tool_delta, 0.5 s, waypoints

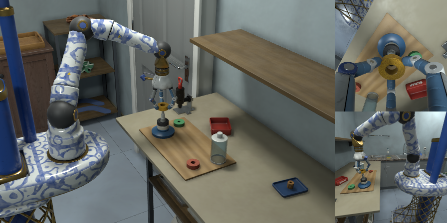R -24 831 1563, 0 100 -1, 80 0 60, 45, tips 0 -29 146, 27 16 146, -27 16 146. Base. Camera 982, 0 48 88, 100 0 0

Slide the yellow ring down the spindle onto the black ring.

R500499545500500500486t500516494i481489492m519489491 B500500500
